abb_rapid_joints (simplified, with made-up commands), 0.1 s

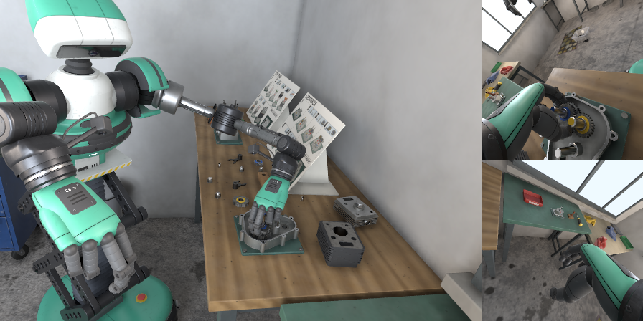R joints 67 48 -26 98 55 -96 20, 577 -299 223, -1 1 -100, 100 7 -1, 58, tips 15 10 125, 24 83 125, 6 84 126, -10 40 66, -22 39 59. L joints 74 37 -60 70 99 -77 -59, 587 151 51, 1 0 -100, -12 99 0, 43, tips 14 -16 124, 24 -74 125, 6 -75 125, -11 -42 56, -22 -42 51. Torso joints 234. Base. Camera 911 -485 574, -49 76 -43, 81 58 10
T_ROB_R: MoveAbsJ [66.5,48.1,-26.1,97.5,54.8,-95.5,20.1], v10, fine, tool0;
T_ROB_R: g_MoveTo 58.3;
T_ROB_R: Set_thumb [15.4,10.1,124.8];
T_ROB_R: Set_index [23.9,82.9,125.3];
T_ROB_R: Set_middle [6.2,83.9,125.6];
T_ROB_R: Set_ring [-9.8,40.4,66.1];
T_ROB_R: Set_little [-21.6,39.4,59.2];
T_ROB_L: MoveAbsJ [74.5,37.1,-60.1,69.6,98.5,-76.7,-59.1], v10, fine, tool0;
T_ROB_L: g_MoveTo 43.3;
T_ROB_L: Set_thumb [14.5,-16.3,124.3];
T_ROB_L: Set_index [24.3,-74.2,125.5];
T_ROB_L: Set_middle [6.2,-75.0,125.5];
T_ROB_L: Set_ring [-10.6,-42.5,56.0];
T_ROB_L: Set_little [-22.0,-41.8,50.6];
Set_torso [234.1];
Set_base [0.0,0.0,0.0];

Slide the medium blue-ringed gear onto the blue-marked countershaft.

T_ROB_R: g_MoveTo 58.5;
T_ROB_R: Set_thumb [15.3,10.3,124.8];
T_ROB_R: Set_index [23.9,83.1,125.3];
T_ROB_R: Set_middle [6.2,83.8,125.6];
T_ROB_R: Set_ring [-9.9,40.1,65.7];
T_ROB_R: Set_little [-21.5,39.4,59.3];
T_ROB_L: MoveAbsJ [74.4,37.1,-60.1,69.5,98.6,-76.6,-59.1], v10, fine, tool0;
T_ROB_L: g_MoveTo 48.6;
T_ROB_L: Set_thumb [14.5,-14.2,124.3];
T_ROB_L: Set_index [24.3,-77.6,125.5];
T_ROB_L: Set_middle [6.2,-78.4,125.5];
T_ROB_L: Set_ring [-10.8,-42.7,55.8];
T_ROB_L: Set_little [-21.6,-41.8,50.5];
Set_base [0.0,0.2,0.0];
